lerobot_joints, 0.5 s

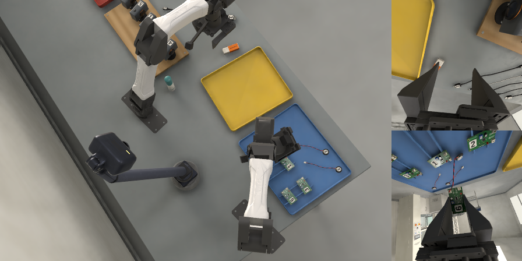R joints 40 -22 127 50 125 54, 295 -192 122, 64 -21 -74, 36 93 4, 29. L joints 1 23 82 74 92 1, 396 297 97, 1 3 -100, 0 100 3, 75. Camera -77 -453 1834, 11 29 -95, 72 -68 -12
{"right_j1.pos": 40.1, "right_j2.pos": -22.2, "right_j3.pos": 127.2, "right_j4.pos": 49.7, "right_j5.pos": 125.1, "right_j6.pos": 53.7, "right_grip.pos": 39, "left_j1.pos": 1.3, "left_j2.pos": 23.4, "left_j3.pos": 81.5, "left_j4.pos": 74.4, "left_j5.pos": 91.9, "left_j6.pos": 1.1, "left_grip.pos": 100}

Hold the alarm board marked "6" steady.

{"right_j1.pos": 54.3, "right_j2.pos": -15.6, "right_j3.pos": 127.0, "right_j4.pos": 35.0, "right_j5.pos": 143.6, "right_j6.pos": 19.5, "right_grip.pos": 25, "left_j1.pos": 1.4, "left_j2.pos": 23.3, "left_j3.pos": 81.4, "left_j4.pos": 74.6, "left_j5.pos": 91.7, "left_j6.pos": 2.0, "left_grip.pos": 84}
